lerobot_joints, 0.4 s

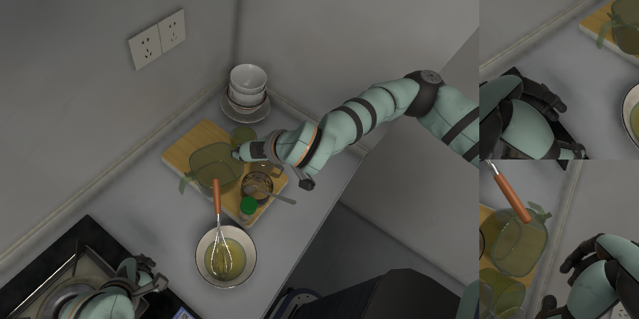R joints 79 43 -68 102 75 -105 50, 554 -125 250, 28 -61 -74, 75 62 -22, 20, tips 14 17 91, 14 62 92, 5 37 62. L joints 74 61 -79 82 118 -55 43, 550 203 164, -35 -35 -87, -93 21 29, 40, tips 12 -13 105, 18 -66 105, 3 -65 105. Torso joints 302. Camera 395 221 796, 26 -47 -85, -79 -60 9
{"right_j1.pos": 79.4, "right_j2.pos": 43.4, "right_j3.pos": -67.9, "right_j4.pos": 102.4, "right_j5.pos": 74.7, "right_j6.pos": -104.5, "right_j7.pos": 50.3, "right_grip.pos": 24, "right_thumb_x.pos": 13.9, "right_thumb_y.pos": 17.0, "right_thumb_z.pos": 90.5, "right_index_x.pos": 13.6, "right_index_y.pos": 61.6, "right_index_z.pos": 91.5, "right_middle_x.pos": 5.3, "right_middle_y.pos": 36.9, "right_middle_z.pos": 62.5, "left_j1.pos": 74.0, "left_j2.pos": 61.4, "left_j3.pos": -78.7, "left_j4.pos": 82.1, "left_j5.pos": 117.8, "left_j6.pos": -55.4, "left_j7.pos": 43.3, "left_grip.pos": 50, "left_thumb_x.pos": 12.4, "left_thumb_y.pos": -12.8, "left_thumb_z.pos": 104.6, "left_index_x.pos": 18.0, "left_index_y.pos": -65.6, "left_index_z.pos": 105.3, "left_middle_x.pos": 3.3, "left_middle_y.pos": -65.2, "left_middle_z.pos": 105.3, "t1.pos": 301.9}

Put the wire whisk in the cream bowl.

{"done": true}
